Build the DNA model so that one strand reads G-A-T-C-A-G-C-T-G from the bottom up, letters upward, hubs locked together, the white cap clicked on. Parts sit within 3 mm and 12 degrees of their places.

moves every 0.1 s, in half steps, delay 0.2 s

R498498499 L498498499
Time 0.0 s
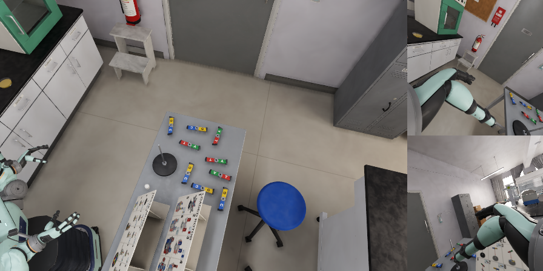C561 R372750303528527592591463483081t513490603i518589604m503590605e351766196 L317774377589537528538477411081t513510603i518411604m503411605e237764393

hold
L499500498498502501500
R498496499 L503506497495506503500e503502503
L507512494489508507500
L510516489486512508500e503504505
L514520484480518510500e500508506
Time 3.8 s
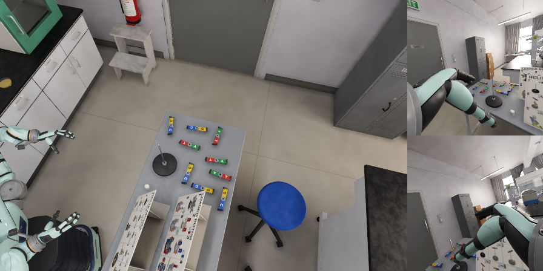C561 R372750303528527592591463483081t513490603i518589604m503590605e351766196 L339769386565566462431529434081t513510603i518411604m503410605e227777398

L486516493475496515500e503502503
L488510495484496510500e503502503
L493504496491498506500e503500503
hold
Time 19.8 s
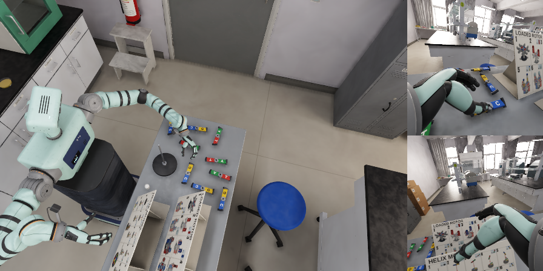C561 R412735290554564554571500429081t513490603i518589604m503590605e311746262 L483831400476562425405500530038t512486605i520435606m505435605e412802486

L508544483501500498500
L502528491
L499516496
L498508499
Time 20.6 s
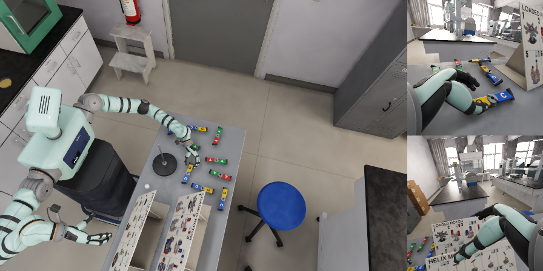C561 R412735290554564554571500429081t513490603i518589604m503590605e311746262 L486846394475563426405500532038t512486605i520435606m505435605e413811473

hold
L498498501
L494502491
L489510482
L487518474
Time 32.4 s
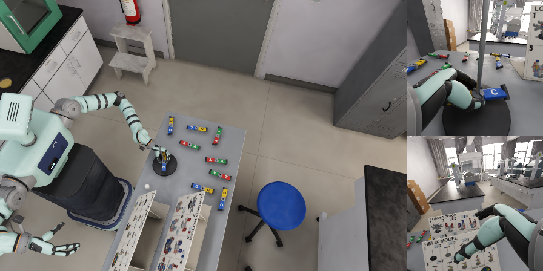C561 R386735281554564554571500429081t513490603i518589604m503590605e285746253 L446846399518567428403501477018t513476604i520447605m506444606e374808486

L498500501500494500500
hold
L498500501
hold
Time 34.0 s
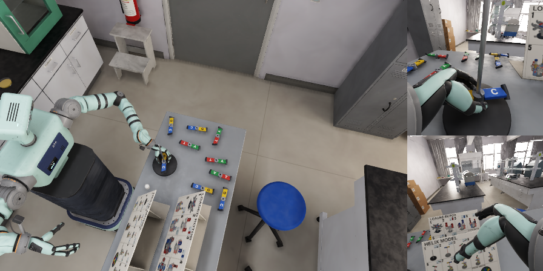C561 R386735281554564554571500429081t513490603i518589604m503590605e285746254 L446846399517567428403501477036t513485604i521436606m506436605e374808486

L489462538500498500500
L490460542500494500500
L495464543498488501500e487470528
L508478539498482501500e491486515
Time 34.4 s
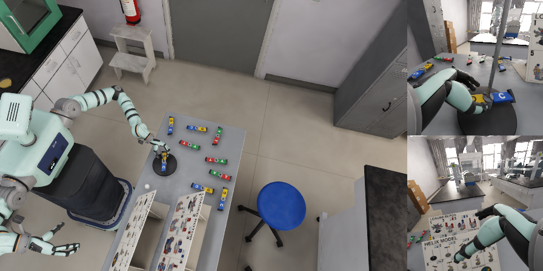C561 R386735281554564554571500429081t513490603i518589604m503590605e285746253 L444839407518568429403501476038t513486604i521436606m505436605e372802492

L524492535500476500500e496508499
L533502531500470500500e498526486
L536506528500466500500e502534477
L534508528500464500500e504536474
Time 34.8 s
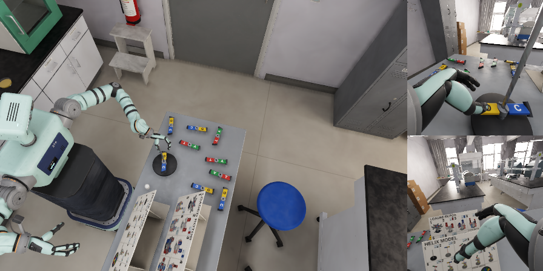C561 R386735281554564554571500429081t513490603i518589604m503590605e285746254 L448836415529567432408500461038t513486604i521436606m505436605e369799496

L532506529500464500500e507534471
L530506529502464499500e508534469
L530502529502462499500e512532466
L532502527502462501500e514534459
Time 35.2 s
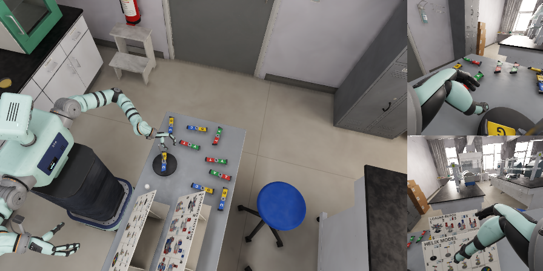C561 R386735281554564554571500429081t513490603i518589604m503590605e285746254 L457838423547567443423500436038t513486604i521435606m505435605e370808490

L534502528502464501500e512540451
L533502531503464503500e508544444
L533500531503464503500e510542437
L534502526503466503500e514536436
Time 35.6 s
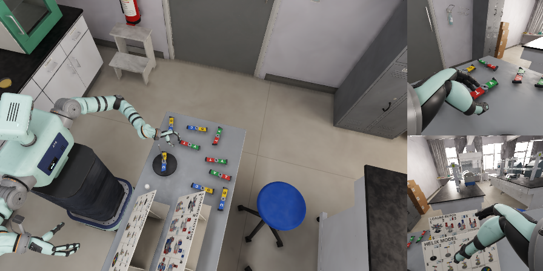C561 R386735281554564554571500429081t513490603i518589604m503590605e285746254 L464839429558569457441499420038t513486604i521435606m505435605e372813483

L530506521502472501500e512530437
L524514512502478501500e508524446
L516516504502484501500
L509516502
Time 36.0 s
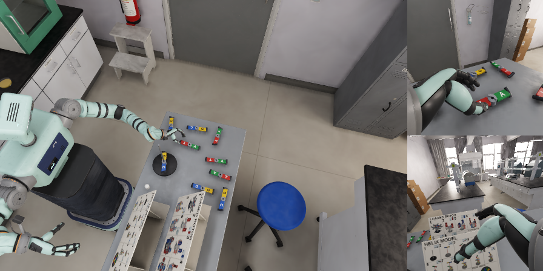C561 R387735281554564554571500429081t513490603i518589604m503590605e285746254 L472841435565571473462499408038t513486604i521435606m505435605e375822468

L504512499
L500506500
L500502500
hold
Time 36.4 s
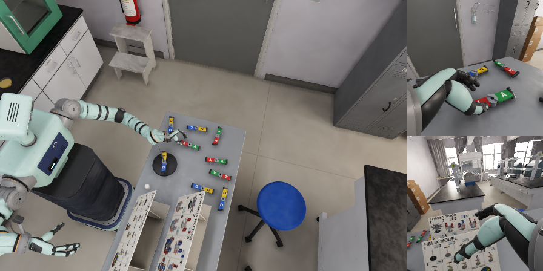C561 R386735281554564554571500429081t513490603i518589604m503590605e285746253 L474844435565571475465500406038t513486604i521435606m505435605e376823465

hold
L508506498
L517516493
L525524491
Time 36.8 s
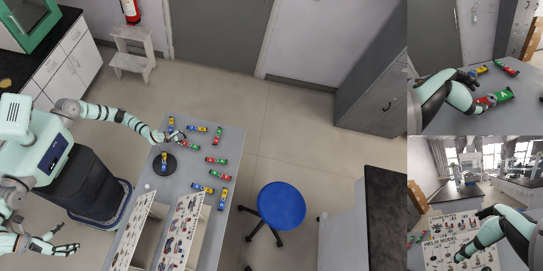C561 R386735281554564554571500429081t513490603i518589604m503590605e285746253 L474845434566571475465500406038t513486604i521435606m505435605e376823465

L528526490t500497500i499504500m500503500
L525526491t500495500i499506500m500505500
L519520493
L511510495t500496500i500506500m500505500
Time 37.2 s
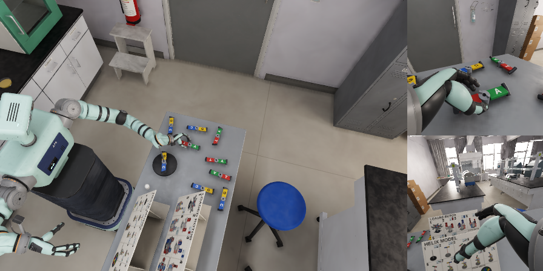C561 R387735281554564554571500429081t513490603i518589604m503590605e285746254 L480851432565571475465500406035t513485604i520437606m505437605e379821461

L506504498t500496500i500506500m500505500
L502500501i500506500m500505500
Lt500496500i500506500m500505500
L498498501t500499500i500506500m500505500
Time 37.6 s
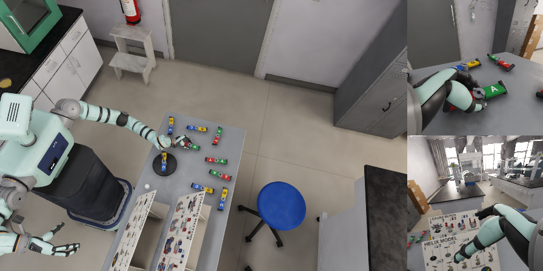C561 R386735281554564554571500429081t513490603i518589604m503590605e285746253 L483854431565571475465500406024t513480604i520444606m505443605e381820457

Li500502500m500501500
Lt500494499i500503499m500502499
Lt501489497i499504498m500503498
L499496502t501488497i499505498
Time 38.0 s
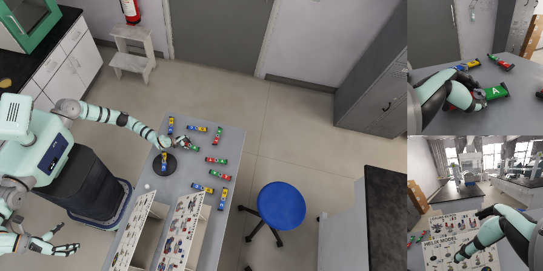C561 R386735281554564554571500429081t513490603i518589604m503590605e285746253 L483854431566571475465500406021t513480605i520448606m505446606e382820457

L499484502t501488497i499507498m500505498
L499468502500502500500m500506498
L499448502500510500500e506484523
L501432504500520500500e506476540
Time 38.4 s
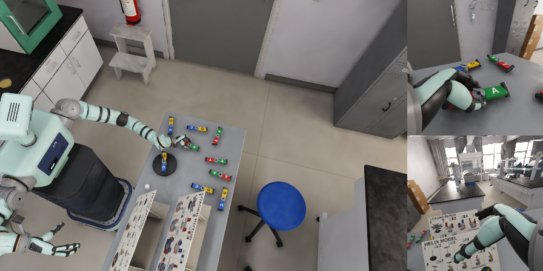C561 R387735281554564554571500429081t513490603i518589604m503590605e285746253 L483852431565572475465500406018t513478604i520448606m505446605e382820457

L501422504500528500500e507470548
L501418504501534502500
L503418505501538502500
L503422505501538502500
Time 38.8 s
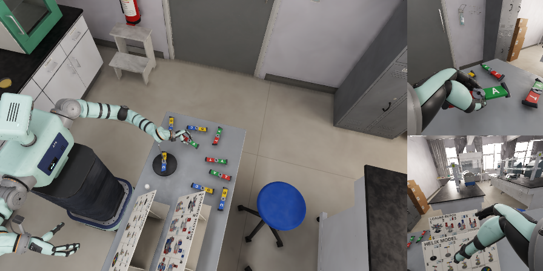C561 R386735281554564554571500429081t513490603i518589604m503590605e285746253 L483838431560572465450500413018t513478604i520448606m505446605e382816465

L501426504501536502500
L501428504501536502500
L503428505501538502500e509444535
L503428503501538502500e510444530
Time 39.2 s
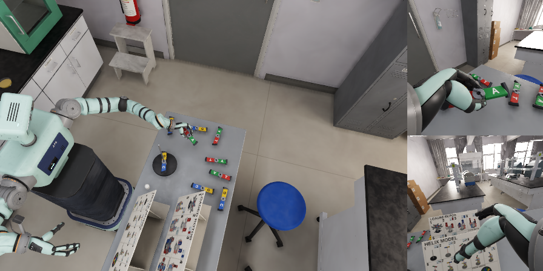C561 R386735281554564554571500429081t513490603i518589604m503590605e285746253 L484821431547573451428500430018t513478604i520448606m505446605e384807475

L501430504501536502500e512448522
L503430505500536500500
L503426503500538500500
L503426503501538502500
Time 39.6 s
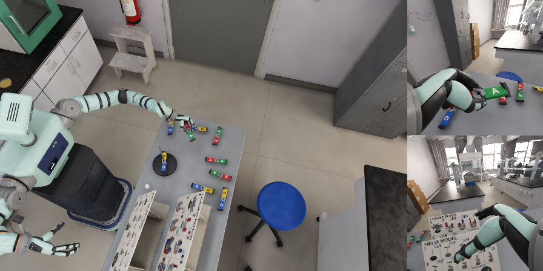C561 R386735281554564554571500429081t513490603i518589604m503590605e285746253 L484807431531574441412500453018t513478604i520448606m505446605e386795482

L503424503502536501500
L503420503502534499500
L502422501500532500500
L500430500500526500500
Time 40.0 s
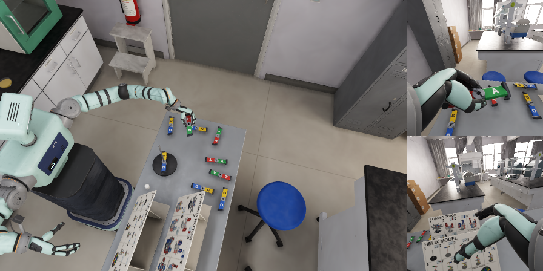C561 R387735282554564554571500429081t513490603i518589604m503590605e285746253 L485791432513575436402500479018t513478604i520448606m505446605e390785481

L500444500502518499500
L498458501502512499500
L498476501
L498490501
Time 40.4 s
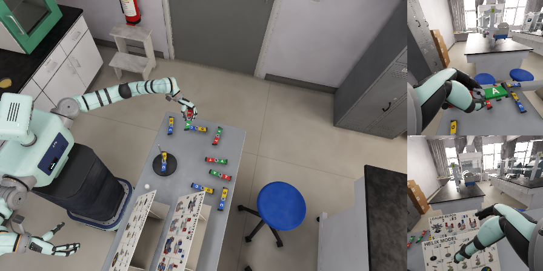C561 R387735281554564554571500429081t513490603i518589604m503590605e285746253 L485778432502576435400500497018t513478604i520448606m505446605e395777477

Lt502489498
hold
B500501500
B504509500
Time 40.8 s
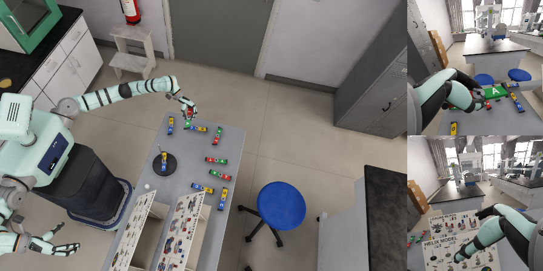C561 R387735281554564554571500429081t513490603i518589604m503590605e285746253 L485776432501576435400500498018t513478604i520448606m505446605e396775475

B511521500
B516531499
B516532499
B512523500
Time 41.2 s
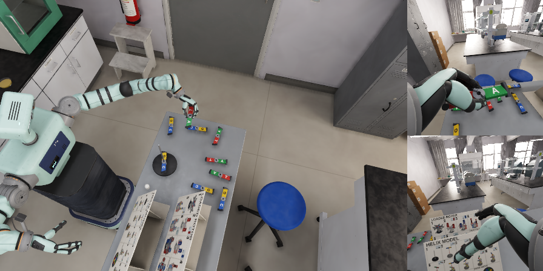C561 R389736285555563555571500429081t513490603i518589604m503590605e288746257 L488775435502576435400500498018t513478605i520448606m505446605e399775479

B505510500
B500504498
B497504495
B495507492
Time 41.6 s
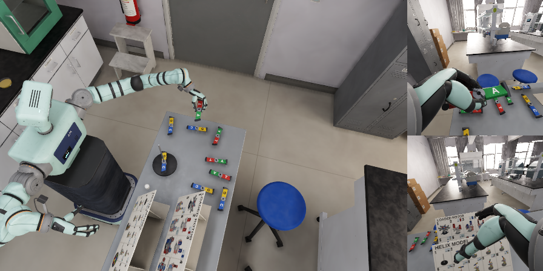C561 R399735296554565553570500429081t513490603i518589604m503590605e295746265 L498778445500575434400499498018t513478605i520448606m505446605e406775487

B494511489
B494515485
B493518482
B491521479
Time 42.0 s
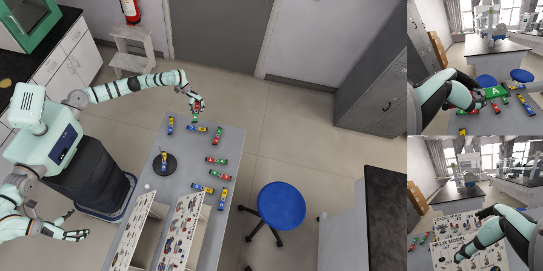C561 R392736294556564553569500427081t513490603i518589604m503590605e291746269 L495776441499576435400500501018t513478605i520448606m505446605e408775489

B489523476
B488526473
B487529470
B485532467
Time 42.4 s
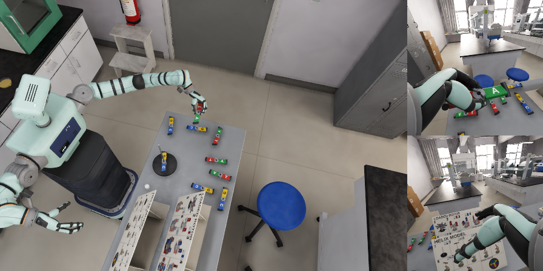C561 R384736300559564549563500423081t513490603i518589604m503590605e282746280 L497776440495576435400500508018t513478605i520448606m505446605e412775492

B484535464
B484538461
B483541459
B481543457
